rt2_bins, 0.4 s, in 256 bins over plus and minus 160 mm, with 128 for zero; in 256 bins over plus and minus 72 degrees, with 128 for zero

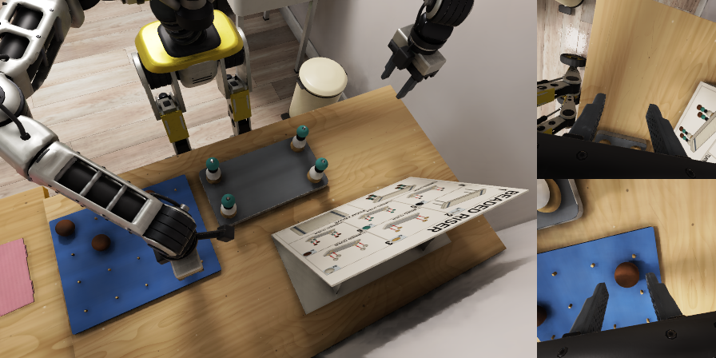R 533 -212 53, 0 -1 -100, 100 -1 0, 49. L 376 370 175, 0 0 -100, 100 4 0, 53. Base. Camera 682 -173 740, -32 26 -91, 42 90 11

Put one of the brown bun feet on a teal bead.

0 128 128 102 128 128 128 143 128 128 128 128 128 128 133 128 128 128
